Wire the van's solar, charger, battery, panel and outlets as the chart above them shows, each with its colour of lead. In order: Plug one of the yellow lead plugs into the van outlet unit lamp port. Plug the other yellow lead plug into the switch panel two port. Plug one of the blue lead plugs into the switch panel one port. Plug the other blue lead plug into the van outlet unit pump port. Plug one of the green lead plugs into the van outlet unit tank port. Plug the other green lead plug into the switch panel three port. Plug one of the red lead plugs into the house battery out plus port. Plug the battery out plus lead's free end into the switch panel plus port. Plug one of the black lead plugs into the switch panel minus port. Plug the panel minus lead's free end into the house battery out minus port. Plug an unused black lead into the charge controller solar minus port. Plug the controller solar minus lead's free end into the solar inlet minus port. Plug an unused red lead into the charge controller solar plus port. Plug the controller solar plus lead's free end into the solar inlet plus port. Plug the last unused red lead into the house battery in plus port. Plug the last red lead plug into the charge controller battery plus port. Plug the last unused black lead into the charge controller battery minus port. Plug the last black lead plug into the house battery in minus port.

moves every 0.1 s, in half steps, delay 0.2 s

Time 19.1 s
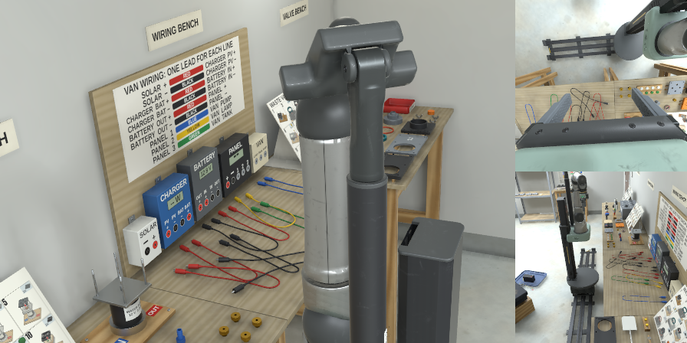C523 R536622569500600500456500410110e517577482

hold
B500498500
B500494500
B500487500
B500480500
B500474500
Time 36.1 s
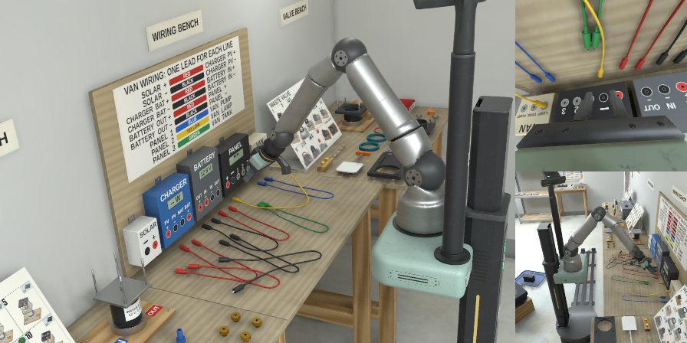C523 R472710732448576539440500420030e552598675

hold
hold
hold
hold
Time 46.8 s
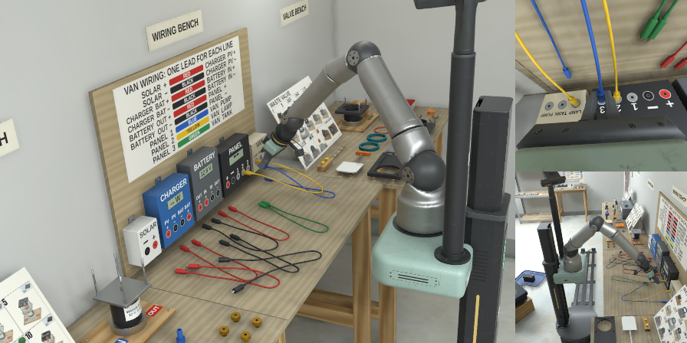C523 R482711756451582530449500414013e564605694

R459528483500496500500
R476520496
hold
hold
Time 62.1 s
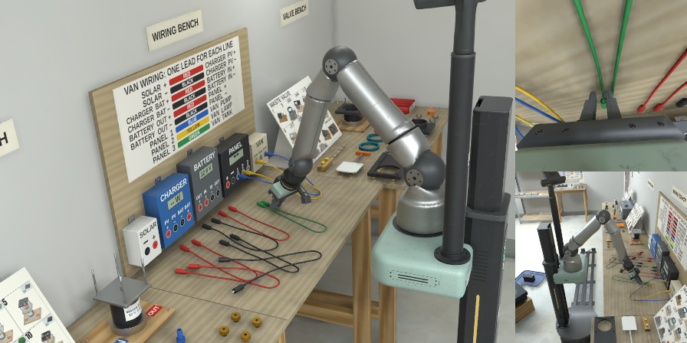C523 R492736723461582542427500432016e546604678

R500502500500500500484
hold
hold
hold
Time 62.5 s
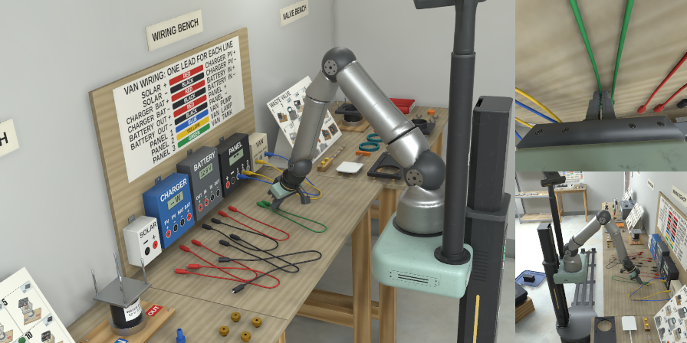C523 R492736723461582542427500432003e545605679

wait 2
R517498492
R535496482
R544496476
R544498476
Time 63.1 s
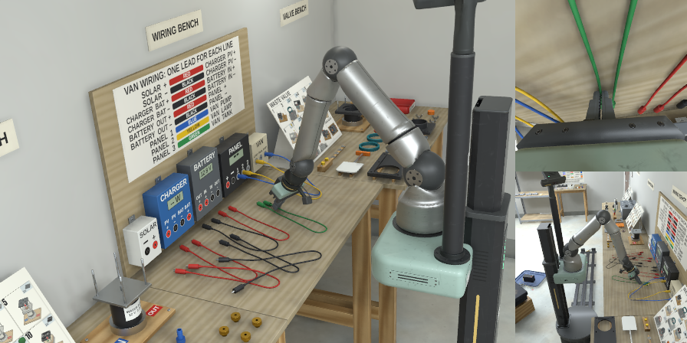C523 R495735722461582543427500432003e546604679

R540500478
R533500483500500500525
R520500491
hold
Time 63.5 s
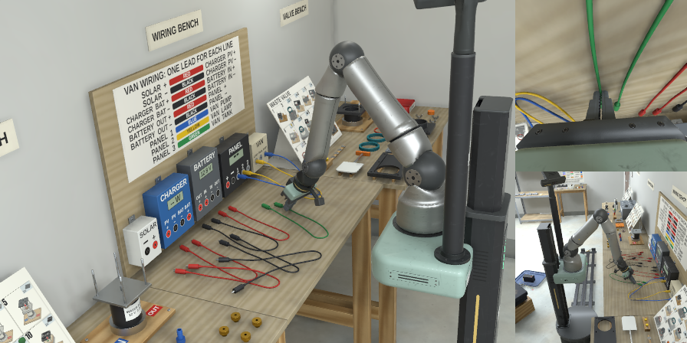C523 R504735717461582542427500432005e551601679

hold
hold
hold
R478498519
R458496539
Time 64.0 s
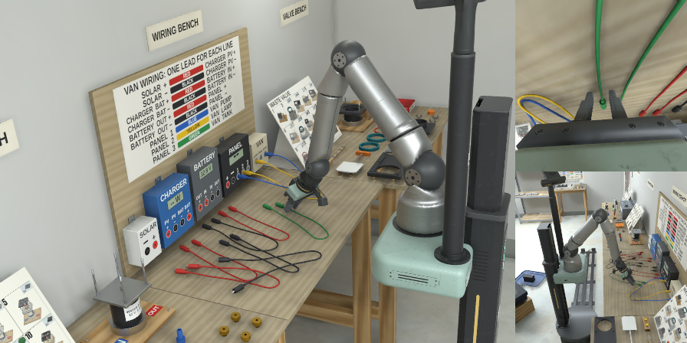C523 R505735716461582543427500432028e552600679

R457502544
R466508538
R481506521
R494502506
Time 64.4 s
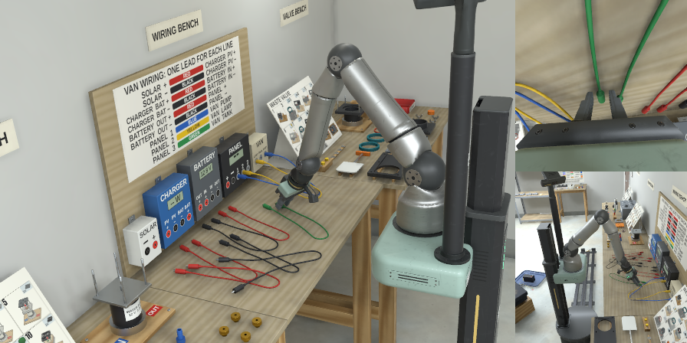C523 R498735724461582542426500432028e550602680

hold
hold
R500500500
R500500500500500500472
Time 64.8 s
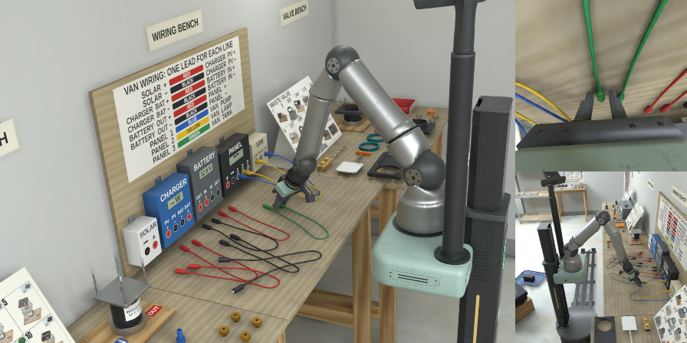C523 R496736725461582543427500432028e548604681

hold
hold
hold
hold
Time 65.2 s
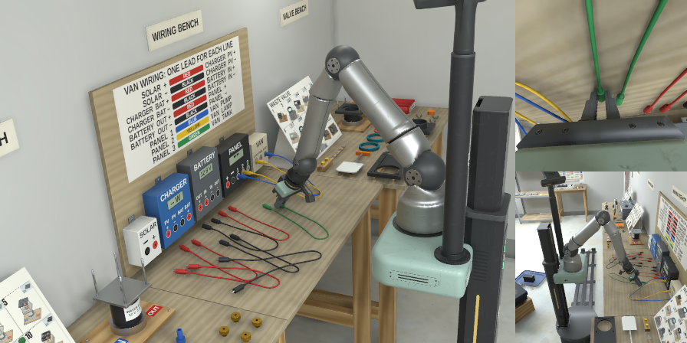C523 R496736725461582543427500432013e548604681

hold
R511470490
R523436484500498500500
R528412487500496500500
R527412503498494499500
R512434544500488500500
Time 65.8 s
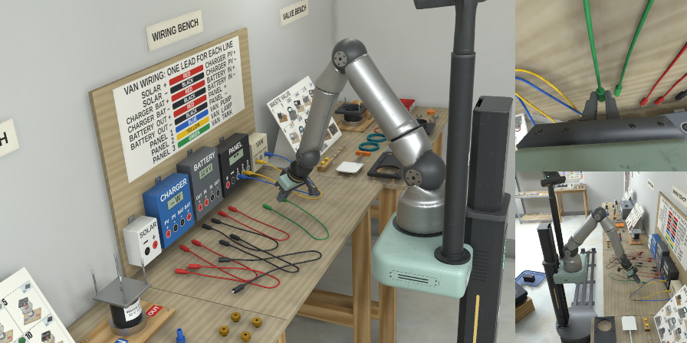C523 R500724723460582542428500431013e556595674

R495466585500484500500
R485486607500484500500
R484490609500484500500
R484492609500484500500
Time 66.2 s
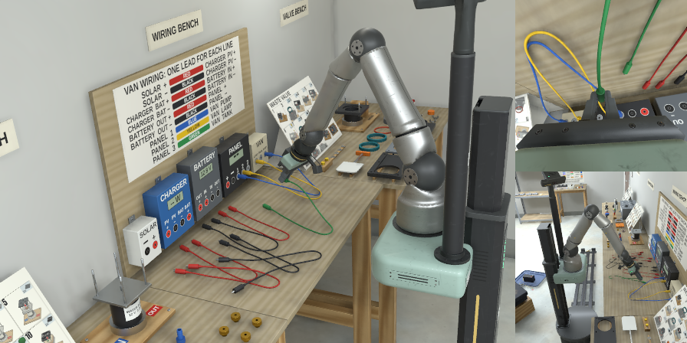C523 R501715735457582538434500425012e565592676

R481494609501484503500
R482494608501486503500
R482494608500486500500e520558568
R481496607500484500500e511564564
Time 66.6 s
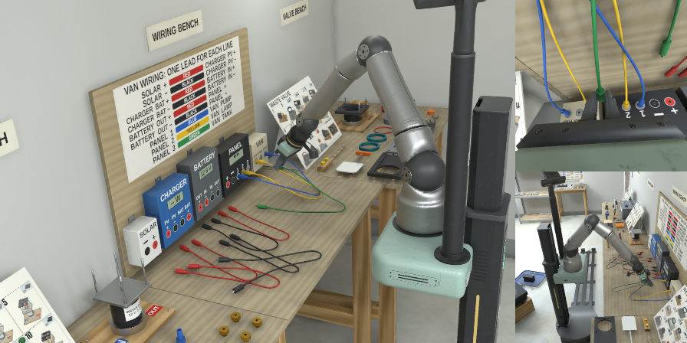C523 R497713759453582533443500418013e573601694

R479500601502486501500
R474514581502488501500
R471526555502492501500
R480520527
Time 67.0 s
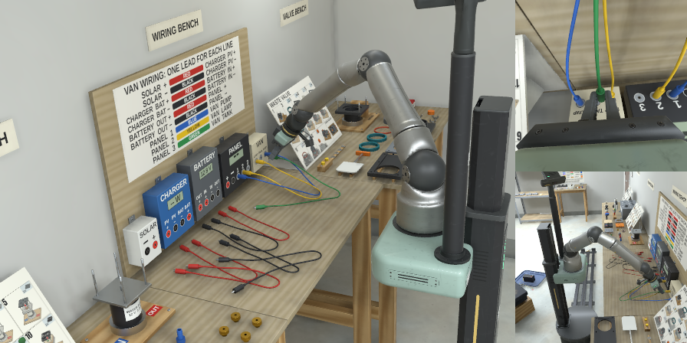C523 R493713782449582527453500412013e576615709

hold
hold
hold
R491500503
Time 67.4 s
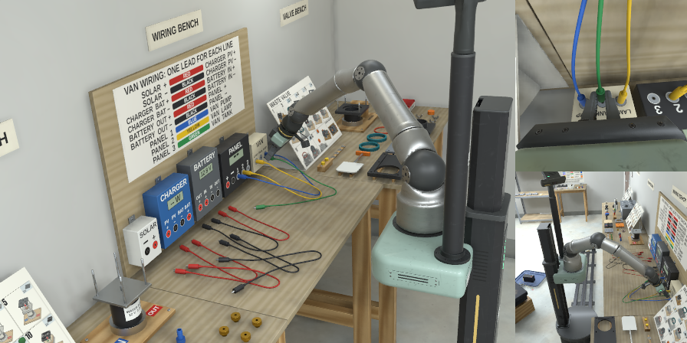C523 R489716787448582526455500411013e573624714

R480498509
R475500510
R479500510
R476496511
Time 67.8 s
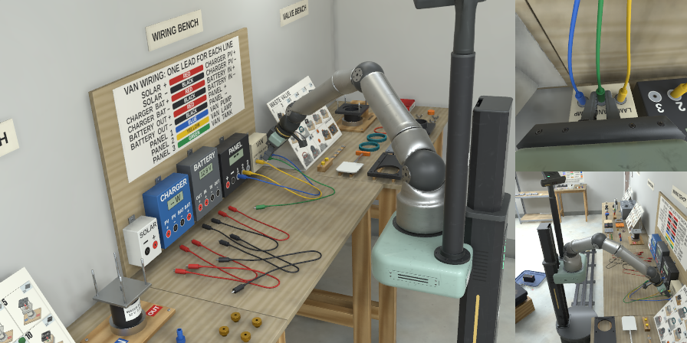C523 R486716788449582526455500411014e571626714

R475498512
R479498510
hold
hold
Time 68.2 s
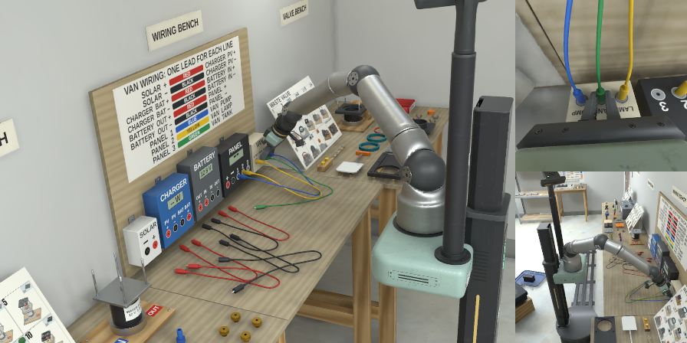C523 R485716789450583525455500410014e568628715

R492498505
R500498500
R503498499
hold
hold
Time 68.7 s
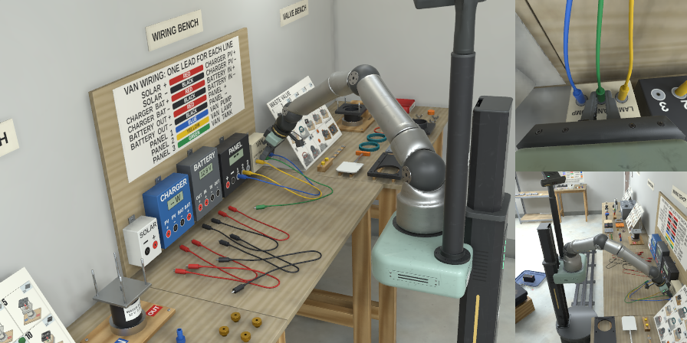C523 R485716789449582526455500411014e569627714

R503498499500500500517
hold
hold
R501500498
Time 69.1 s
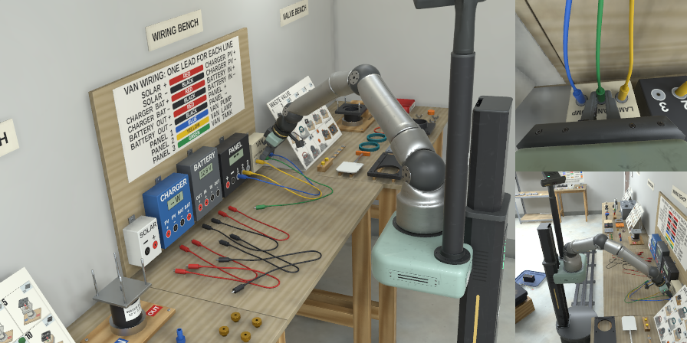C523 R485716789449582526455501411028e569627714

R509490489500498500500
R527470473500494500500
R533464443500484500500
R523480410500474500500
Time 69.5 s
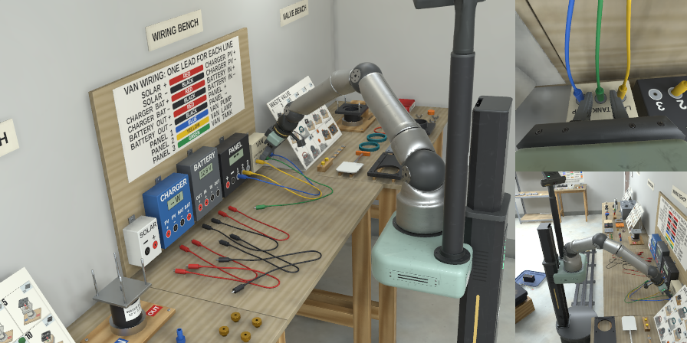C523 R486715788448582526456501410031e571626714

R513496392498468499500
R510500385498466499500
R509500384500466500500
R509500384500466500500
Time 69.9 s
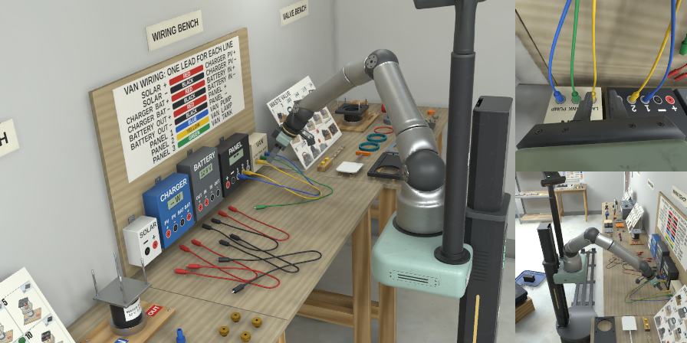C523 R491711768444582515474501403031e582615710

R509502384498466499500
R509502384498466499500
R509502394498468499500
R509500413499474502500
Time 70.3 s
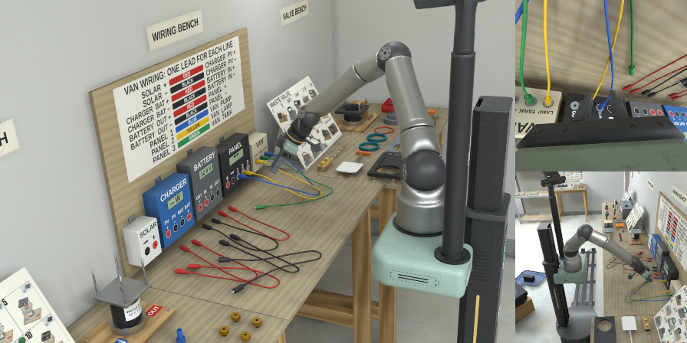C523 R493711742443582501500501400031e590610707

R505500441499482502500
R502500475
R499502494498498499500
hold
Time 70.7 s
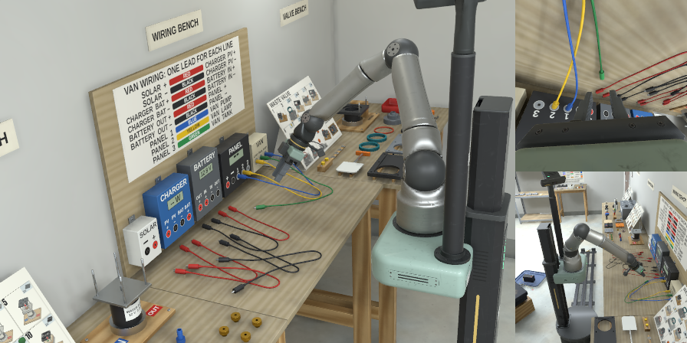C523 R495711726443582491516501401031e595607705

R500500500
R494510498
R482532498500502500500
R469552496
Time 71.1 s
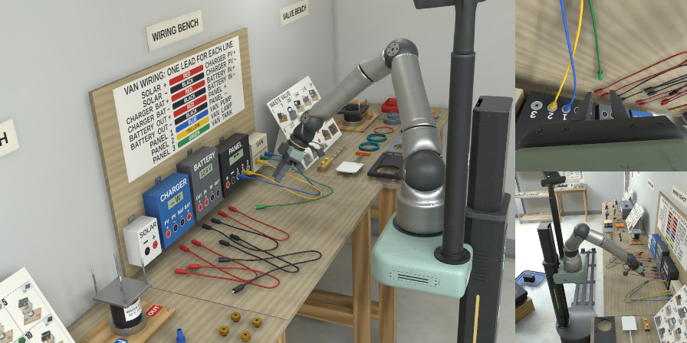C523 R494712726443582491516500401031e594608705

R461566494500502500500
R458572494500504500500
R460570495
R467558495
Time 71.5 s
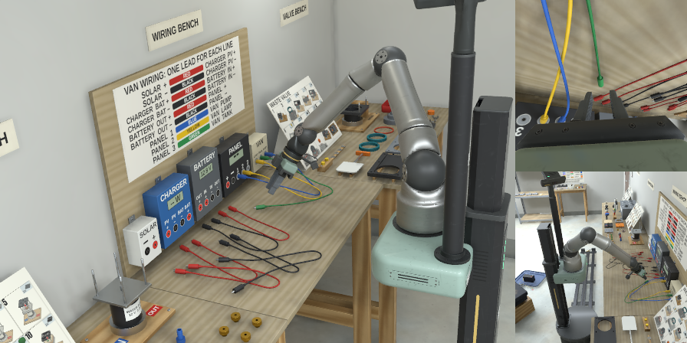C523 R488723725443582491515500401031e587614710

R473544497
R482528498
R493512500
hold
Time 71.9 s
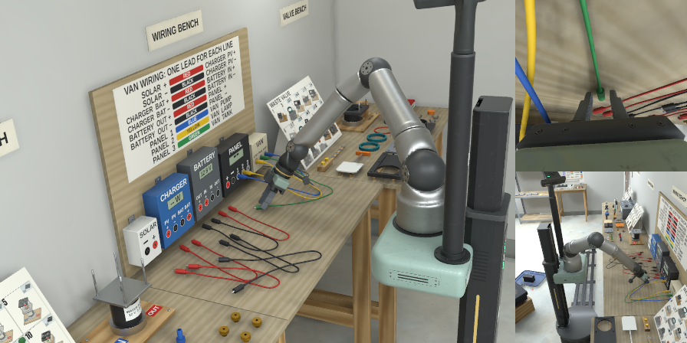C523 R481735724443582492514500401031e577622714

R501500498500500500469
hold
hold
hold
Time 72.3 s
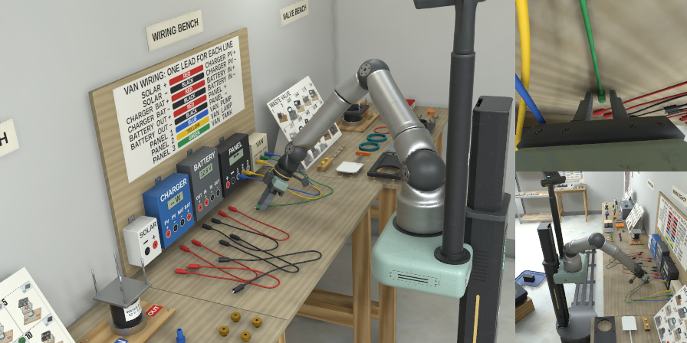C523 R480736724443582492514500401017e576624714

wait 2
R510472499500502500500
R523442498500504500500
R533420497500506500500
R535416501500508500500
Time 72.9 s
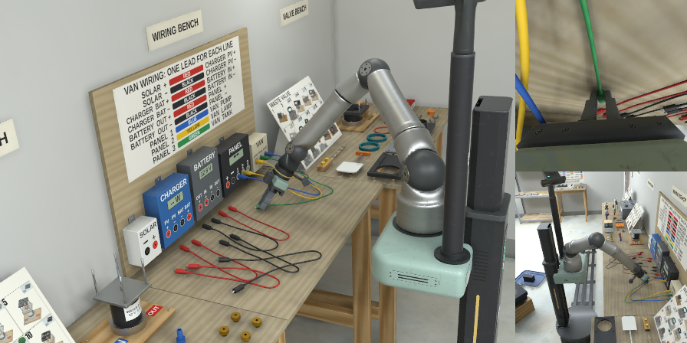C523 R481734724443582492513500401014e577622713

R528422523500516500500
R516438549500524500500
R496466572500530500500
R484488583500534500500
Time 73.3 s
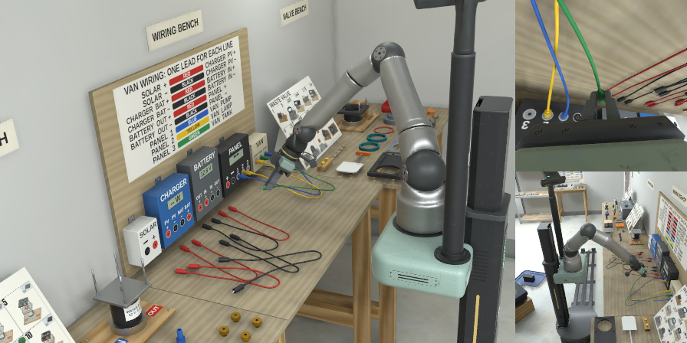C523 R488716725442582497505501400014e586608705

R480498590500536500500
R481500588500536500500
R479504587500536500500
R477508583502534501500
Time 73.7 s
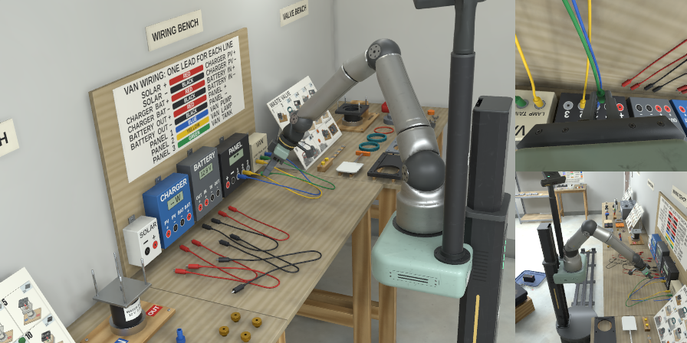C523 R486711743444582511481500402014e580606702

R474520566502526501500
R473528545503516499500
R481522521501508498500
R494506506
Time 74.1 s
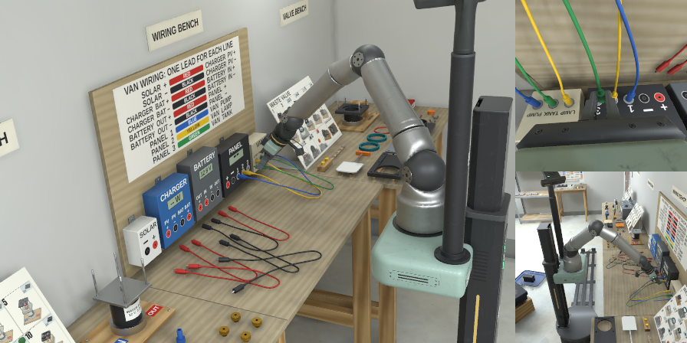C523 R480714761448582525457500410014e566612702

hold
hold
hold
hold
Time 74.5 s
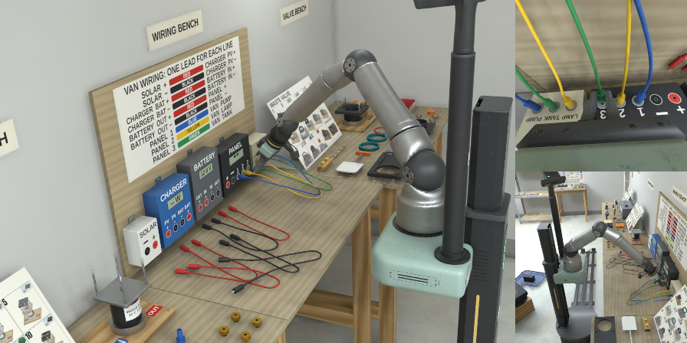C523 R479716763449582526455500411014e564613702

hold
R503500499
hold
R500500500
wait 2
R490500505
R480500509
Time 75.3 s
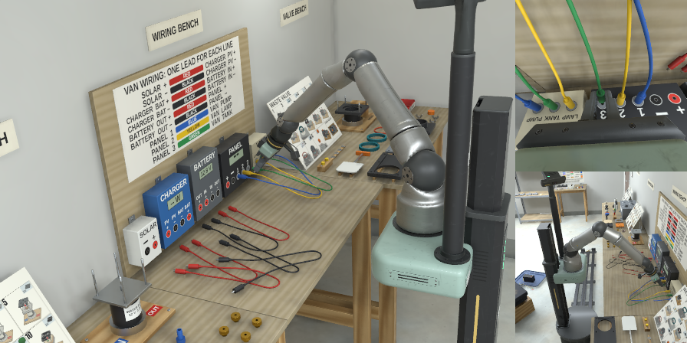C523 R479716763449582526455500411014e564613702

R476500511
R479498510
R476498511
R475500512
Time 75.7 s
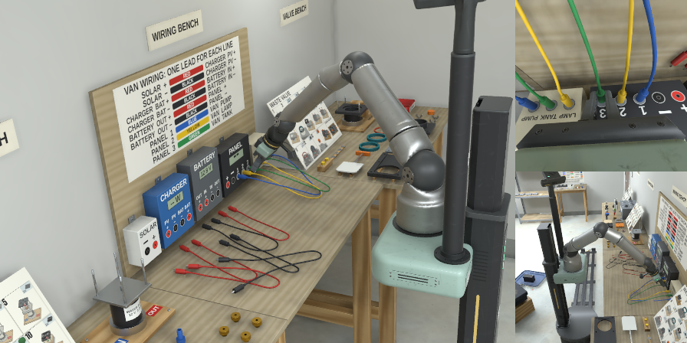C523 R476716764449582526455500411014e562614702

R482500510
R482498510
hold
hold
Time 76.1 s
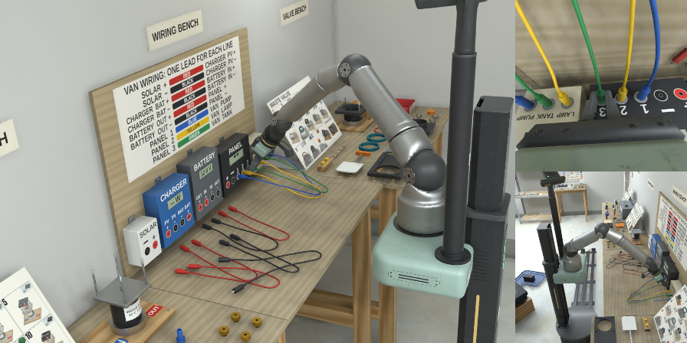C523 R474716765450583525455500411014e560616702

R492498505
R502500501
R504500498
hold
hold
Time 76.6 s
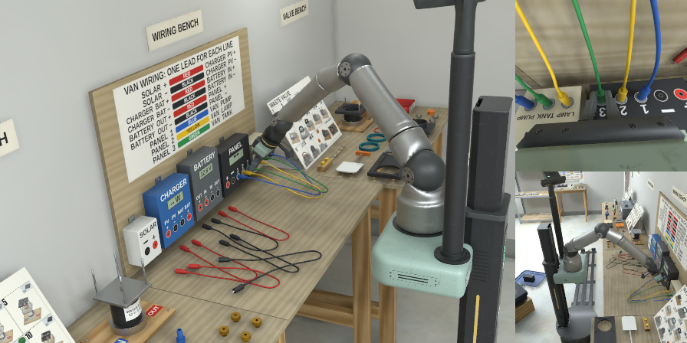C523 R474716765449582526455500411014e560615702

R504498498500500500517
hold
hold
hold
